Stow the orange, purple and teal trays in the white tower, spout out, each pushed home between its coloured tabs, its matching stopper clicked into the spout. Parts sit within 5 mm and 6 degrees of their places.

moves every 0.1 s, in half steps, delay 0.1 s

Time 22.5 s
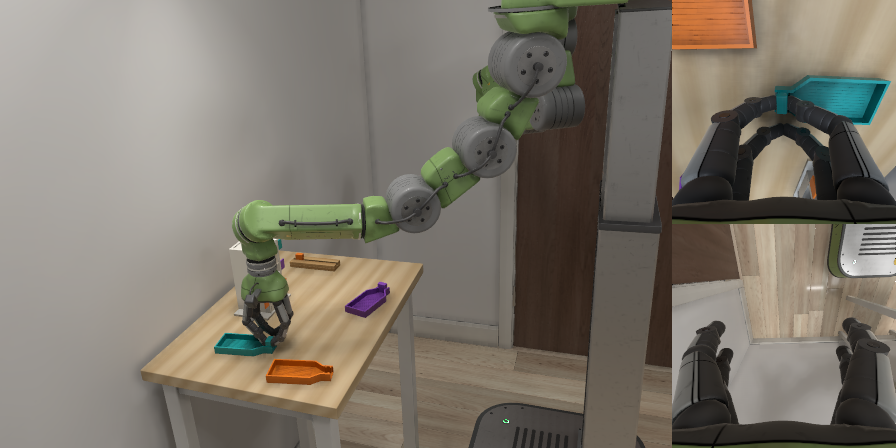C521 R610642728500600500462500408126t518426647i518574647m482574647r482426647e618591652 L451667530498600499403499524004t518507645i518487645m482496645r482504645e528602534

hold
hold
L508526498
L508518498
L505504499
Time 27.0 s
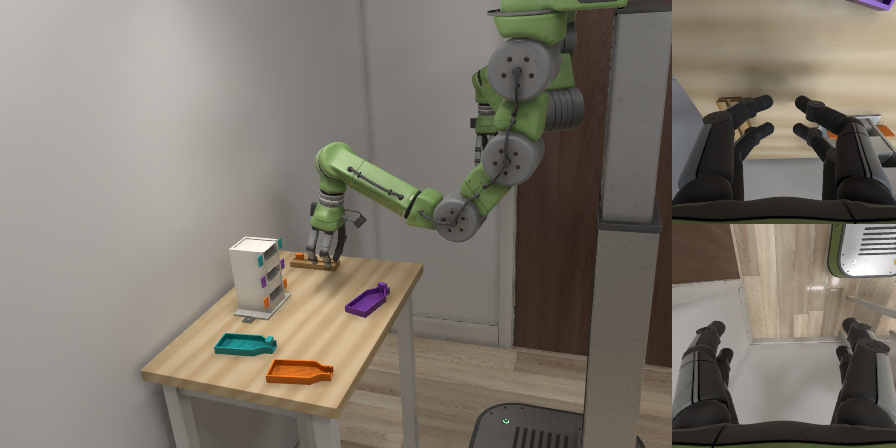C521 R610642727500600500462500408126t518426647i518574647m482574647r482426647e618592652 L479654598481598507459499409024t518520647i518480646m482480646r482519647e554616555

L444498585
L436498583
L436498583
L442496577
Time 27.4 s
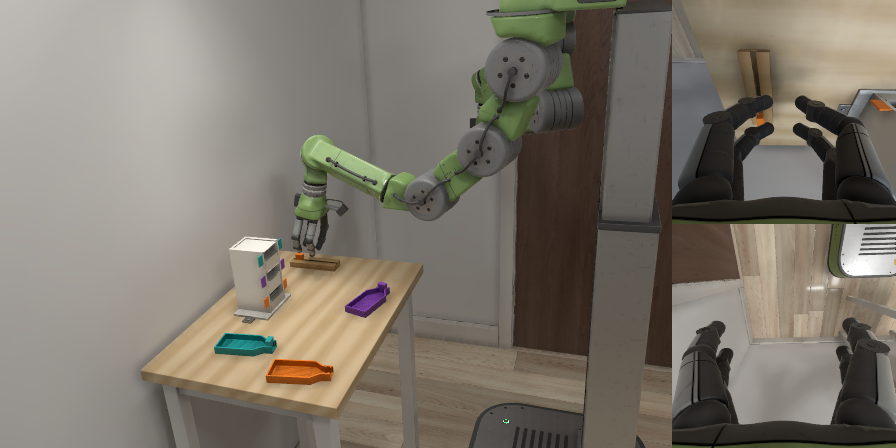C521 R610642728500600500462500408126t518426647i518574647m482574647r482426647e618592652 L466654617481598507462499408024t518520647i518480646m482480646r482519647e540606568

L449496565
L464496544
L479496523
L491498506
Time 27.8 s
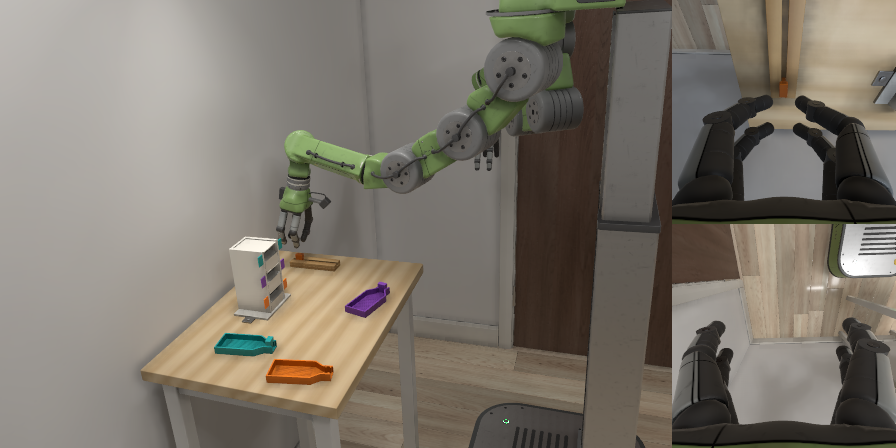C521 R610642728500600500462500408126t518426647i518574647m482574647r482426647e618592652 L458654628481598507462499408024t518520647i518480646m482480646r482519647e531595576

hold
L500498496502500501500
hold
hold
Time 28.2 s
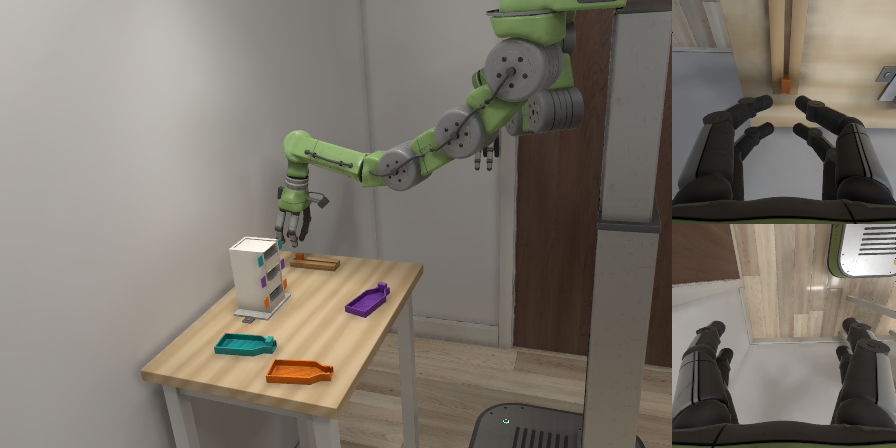C521 R610642728500600500462500408126t518426647i518574647m482574647r482426647e618592652 L457654628481598508462500408024t518520647i518480646m482480646r482519647e531595576

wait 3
L500500496
hold
L500498496
hold
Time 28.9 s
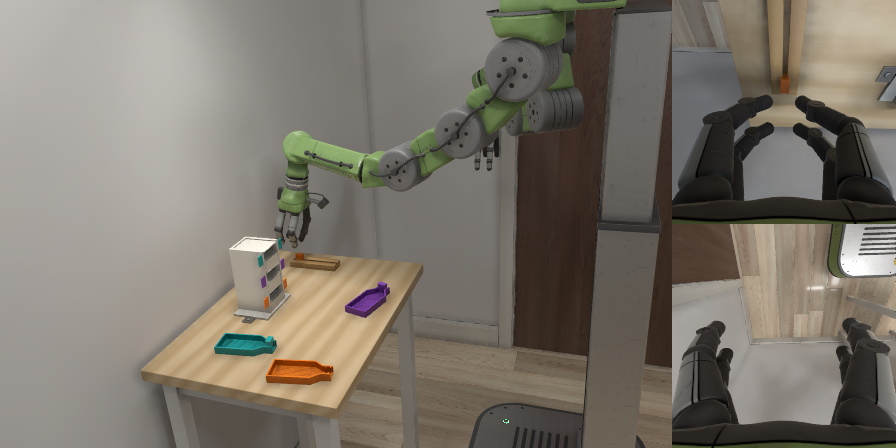C521 R610642728500600500462500408126t518426647i518574647m482574647r482426647e618592652 L457654628481598508462500408024t518520647i518480646m482480646r482519647e531595576

hold
L502506497
L502514497
L502528497500502500500
L502536497500504500500
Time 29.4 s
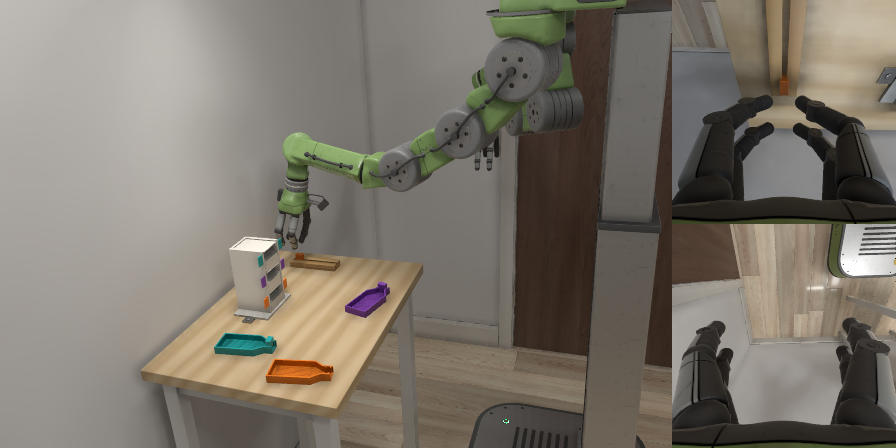C521 R610642728500600500462500408126t518426647i518574647m482574647r482426647e618592652 L457656628481598508461500408024t518520647i518480646m482480646r482519647e531596576

L500534496
L502526497t500497500i500502500m500502500r500497500
L502516497t500495500i500504500m500505500r500495500
Lt500495500i500504500r500495500
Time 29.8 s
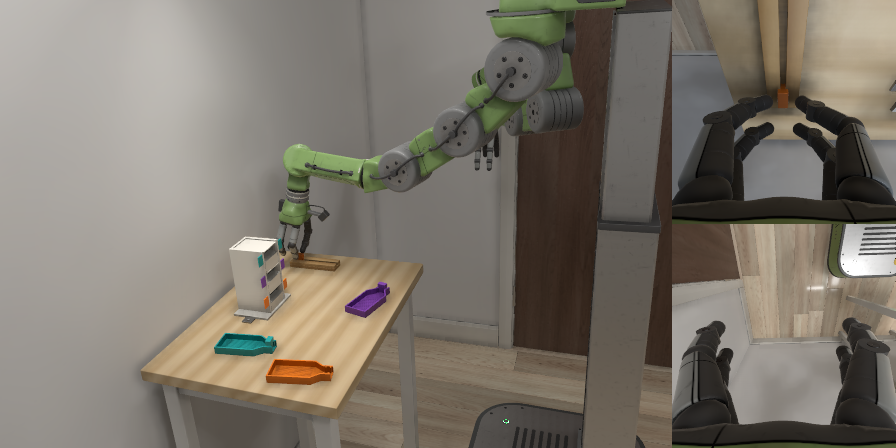C521 R610642728500600500462500408126t518426647i518574647m482574647r482426647e618592652 L457664627481598508460499408020t518517647i518481646m482482647r482517647e531596576

Lt500495500i500504500m500505500r500495500
Lt500495500i500504500m500505500r500495500
Lt500495500i500504500m500505500r500495500
Lt500495500i500504500m500505500r500495500
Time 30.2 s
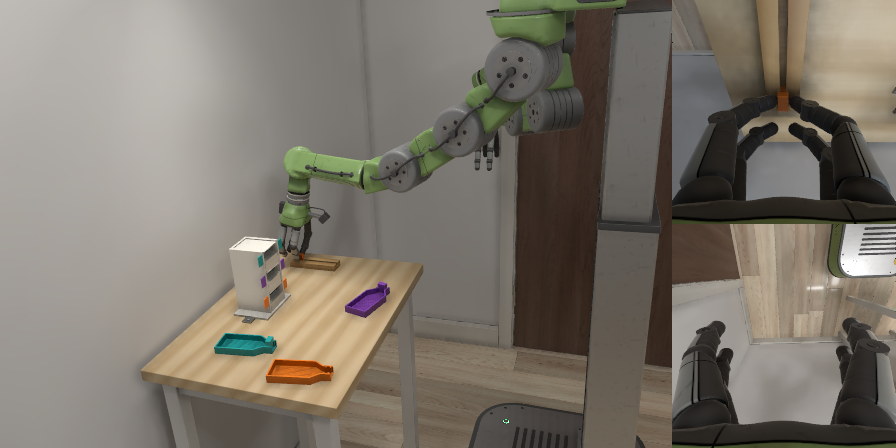C521 R610642728500600500462500408126t518426647i518574647m482574647r482426647e618592652 L457664627481598508460500408011t518512647i518485646m482487647r482512647e531596576

Lt500500499i500499500m500505500r500495500
Lt500501499m500505500r500495500
Lm500505500r500495500
L501492498t500490497i500513495m500511495r500489495
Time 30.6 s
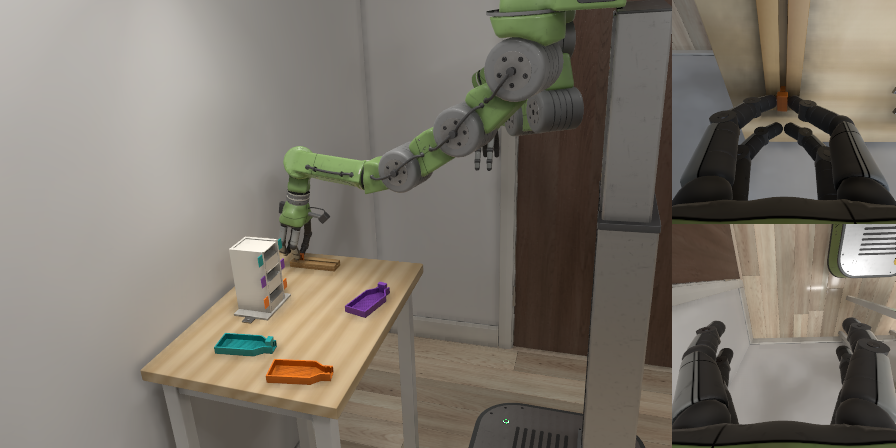C521 R610642728500600500462500408126t518426647i518574647m482574647r482426647e618592652 L457664627481598508460500408012t518511646i518484647m482492647r482507647e531596576

L502484497t500475487i500535481m500531479r500469478
L506472487500504500500t500464475i500548462m500545459r500455458
L509466473500508500500t500463472i500551457m500547455r500453454
L518468448500514500500t500463472r500454455
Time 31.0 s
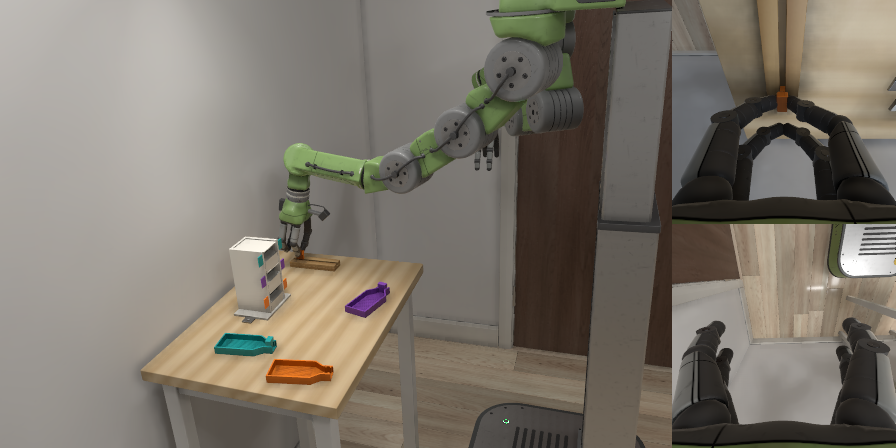C521 R610642728500600500462500408126t518426647i518574647m482574647r482426647e618592652 L458660626481598508458500409005t518508645i518487646m482495645r482504645e533598574

L526476422500522500500m500546456r500454456
L533486403501528498500t500464473
L537492394501532498500
L538494387500534500500
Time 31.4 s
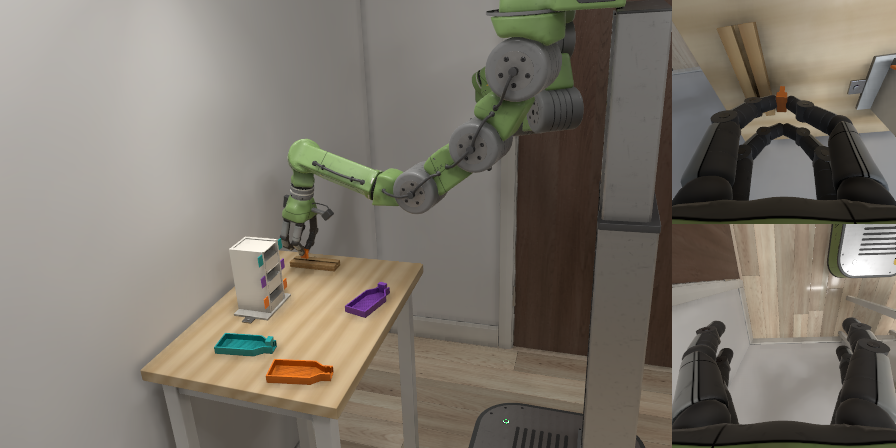C521 R610642727500600500462500408126t518426647i518574647m482574647r482426647e618592652 L465655606483598513440500420005t518507645i518487646m482495645r482504645e541609561

L538494387498534499500
L537496389498532499500
L537496389498532499500
L537496389498534499500
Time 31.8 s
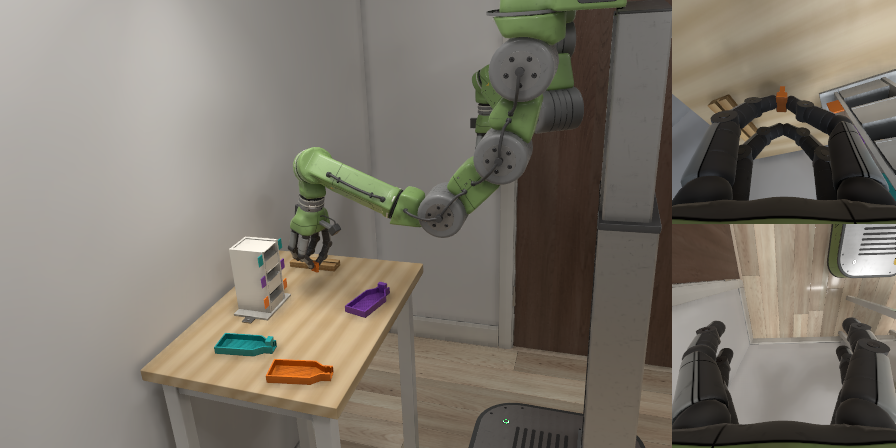C521 R610642727500600500462500408126t518426647i518574647m482574647r482426647e618592652 L472654586486598516425500434005t518507645i518487646m482495645r482504645e551615548

L534496387498534499500
L527498386498534499500
L521502384498536499500
L514504384498538499500
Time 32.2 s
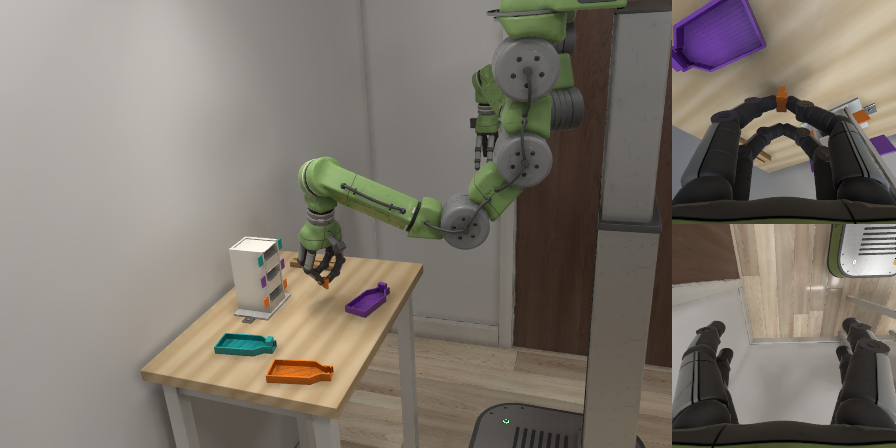C521 R610642727500600500462500408126t518426647i518574647m482574647r482426647e618592652 L479653562490598519410500455005t518507645i518487646m482495645r482504645e557617540

L508506383498538499500
L506506382498538499500
L504506381498538499500
L503504383498538499500
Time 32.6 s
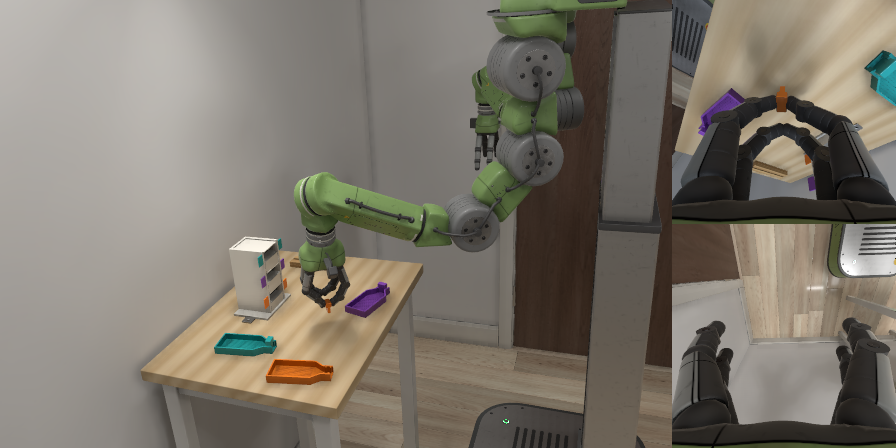C521 R610642727500600500462500408126t518426647i518574647m482574647r482426647e618592652 L480654537496598521402500482005t518507645i518487646m482495645r482504645e555614533

L505504384499538502500
L505506391499534502500
L506510401497530501500
L507514420498524499500
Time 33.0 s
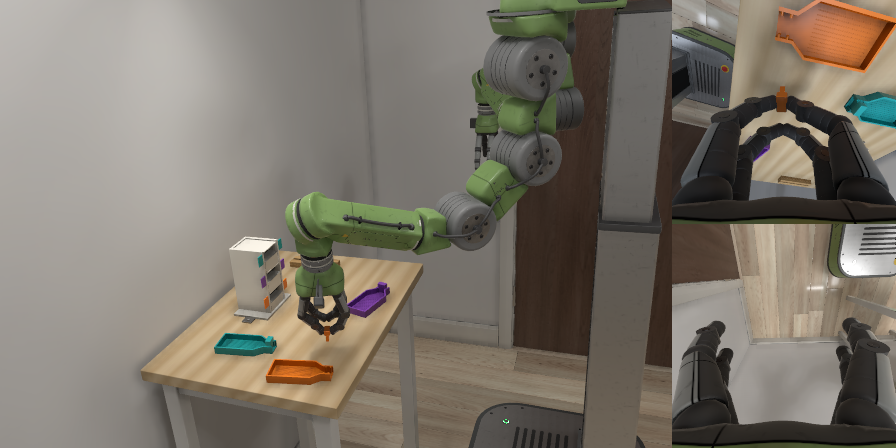C521 R610641727500600500462500408126t518426647i518574647m482574647r482426647e618592652 L481656513501598521400500509005t518507645i518487646m482495645r482504645e550609525

L507516443498516499500
L505512468
L504508486
L500502496
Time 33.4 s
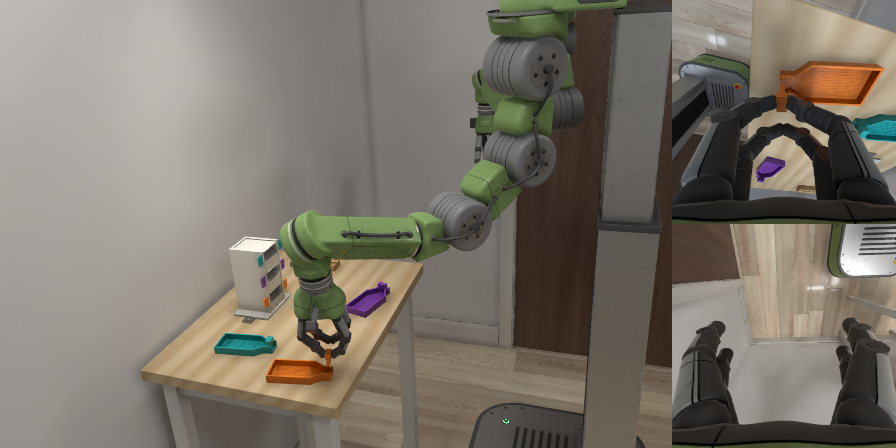C521 R610641727500600500462500408126t518426647i518574647m482574647r482426647e618592652 L482659502504598521402500518005t518507645i518487646m482495645r482504645e549608521

L501500498
hold
hold
hold
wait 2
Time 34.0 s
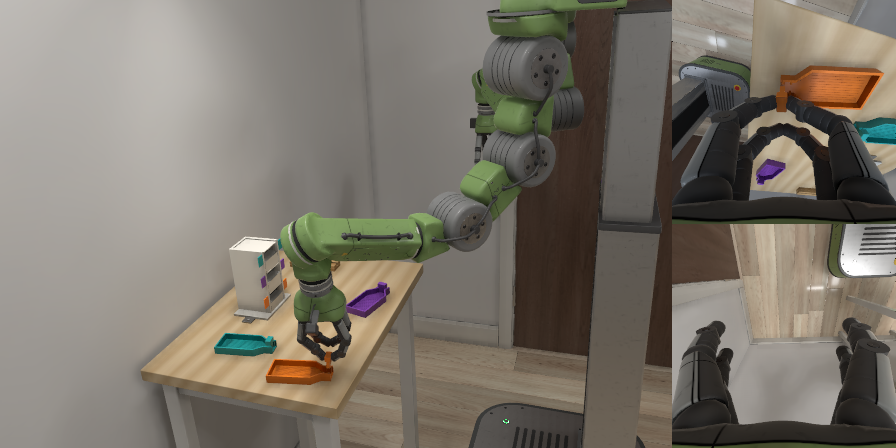C521 R610641727500600500462500408126t518426647i518574647m482574647r482426647e618592652 L482659502504598520402500518005t518507645i518487646m482495645r482504645e549608521

L503498502
hold
hold
hold
L499502502
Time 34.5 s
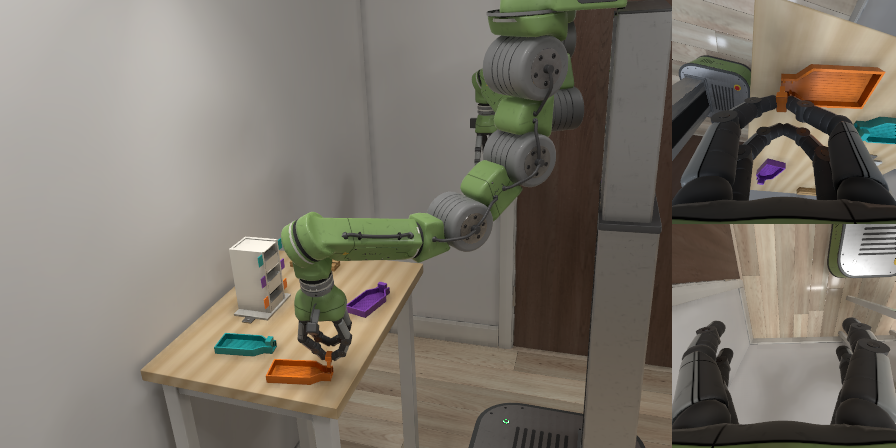C521 R610641727500600500462500408126t518426647i518574647m482574647r482426647e618592652 L482659502504598520402500518005t518507645i518487646m482495645r482504645e549608522

L496506502
L495510501
L496514502
L498514503
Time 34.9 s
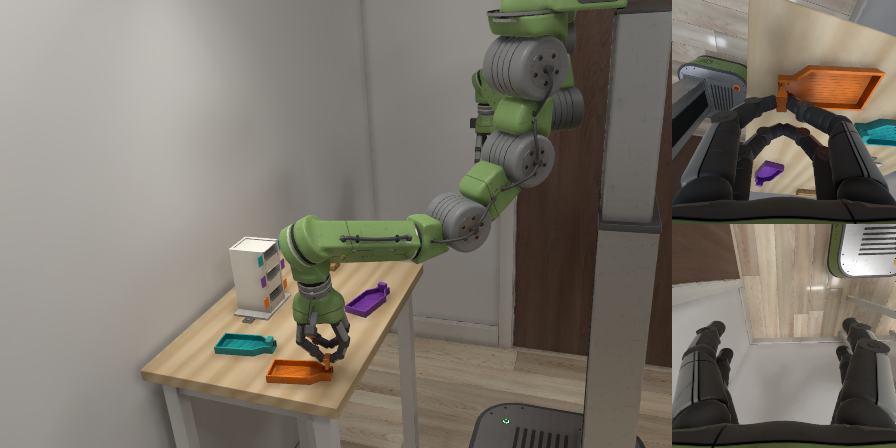C521 R610641727500600500462500408126t518426647i518574647m482574647r482426647e618592652 L481662503504598520402501518005t518507645i518487646m482495645r482504645e548609522

L500516500
L502520501
L504528500
L507536504
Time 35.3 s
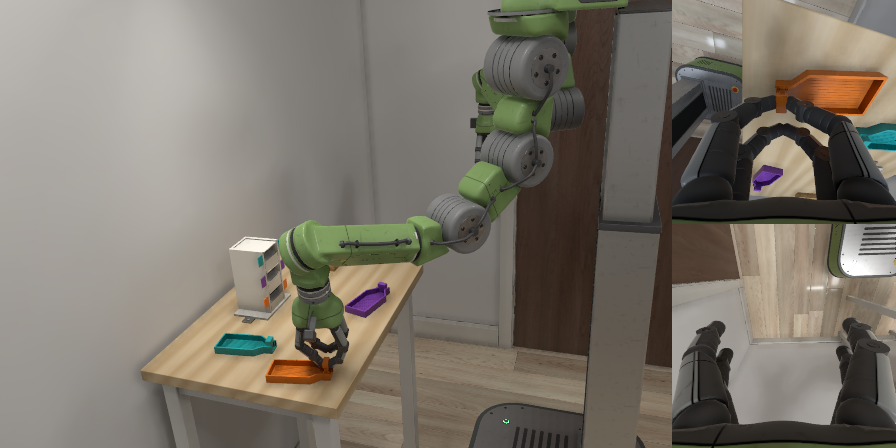C521 R610642727500600500462500408126t518426647i518574647m482574647r482426647e618592652 L481665503504598520402501518005t518507645i518487645m482495645r482504645e548610522

L504528500
L508532502
L509532501503502499500
hold
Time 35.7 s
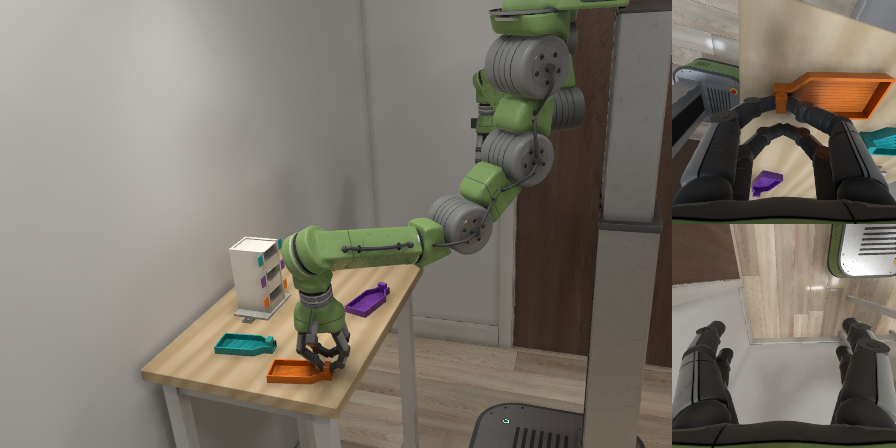C521 R611642728500600500462500408126t518426647i518574647m482574647r482426647e618592652 L481666503502598518402499519004t518507645i518487645m482495645r482504645e549611522

hold
L507526500
L504518500
L503504499
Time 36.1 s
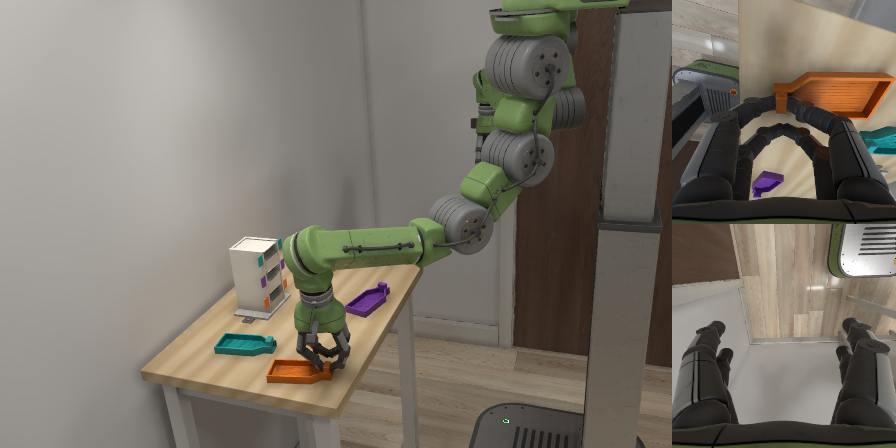C521 R610642728500600500462500408126t518426647i518574647m482574647r482426647e618592652 L481666503503598519402499519005t518507645i518487645m482495645r482504645e549611522

L501492498
L501486498
L501482498
hold
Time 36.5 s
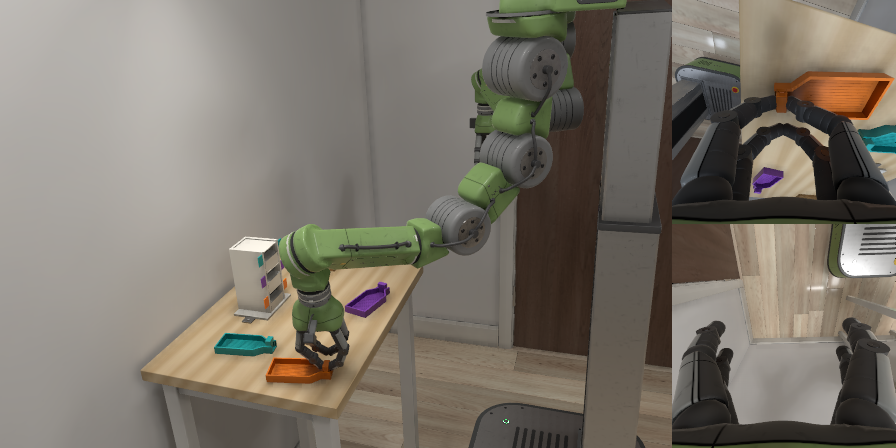C521 R609641727500600500462500408126t518426647i518574647m482574647r482426647e618592652 L481664503504598520402500519005t518507645i518487645m482495645r482504645e548610522

hold
hold
hold
hold
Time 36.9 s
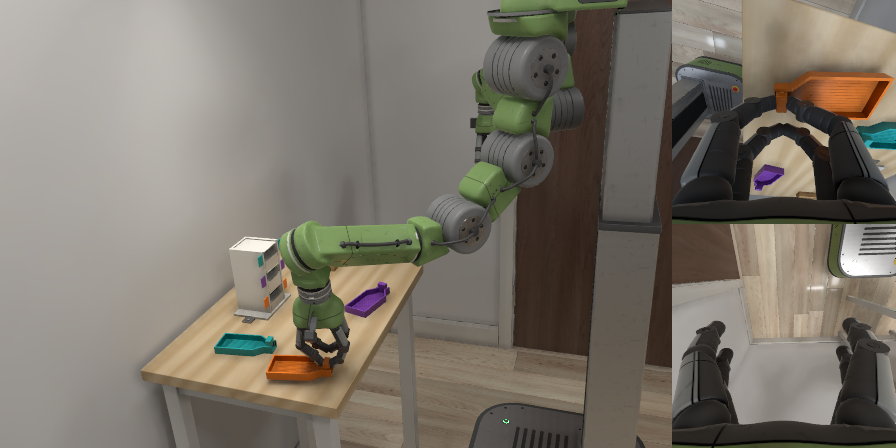C521 R610641727500600500462500408126t518426647i518574647m482574647r482426647e618592652 L481663503504598520402500519005t518507645i518487645m482495645r482504645e548609522

L501504498
L503508499t500471482i500542472m500538470r500462470
L502510501t500489495i500517493m500515492r500485492
L502510501t500501500i500500501m500500501r500500501
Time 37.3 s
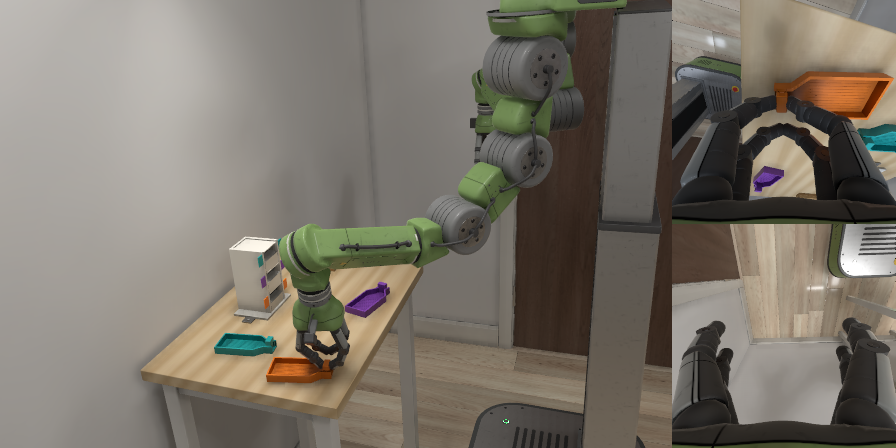C521 R610641727500600500462500408126t518426647i518574647m482574647r482426647e618592652 L481665503504598520402500519006t518508646i518487646m482495645r482504645e548610522

L503508499i500499500m500499500r500501500
L503506499t500501499i500499499m500499499r500501499
Lt500501499i500499499m500499499r500501499
Lt500505500i500495500m500494500r500506500
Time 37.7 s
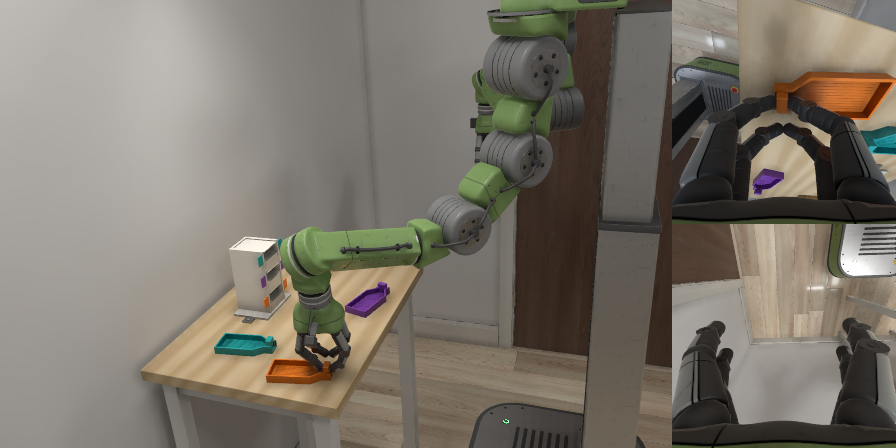C521 R610641727500600500462500408126t518426647i518574647m482574647r482426647e618592652 L481666503504598520402500519011t518511645i518484645m482492645r482507646e548610522

Lt500508501i500493501m500491501r500510501
hold
Li500497501m500494501r500507501
L503494499t500503500m500495500r500505500
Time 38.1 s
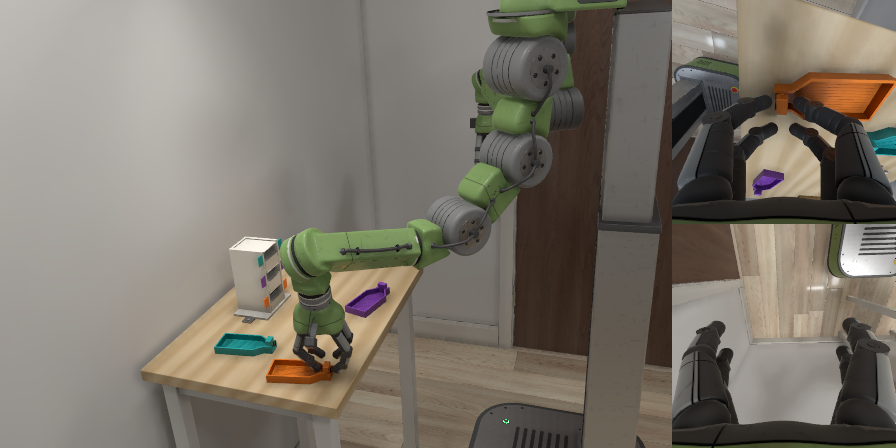C521 R610641727500600500462500408126t518426647i518574647m482574647r482426647e618592652 L481666503504598520402500519025t518518646i518478647m482483647r482517647e548610522

L501488498i500501500
L501476498498496499500i500502500
L500468500497490501500t500503501i500499500m500496500r500504500
L500468500493472500500t500509501i500493500m500491500r500509500
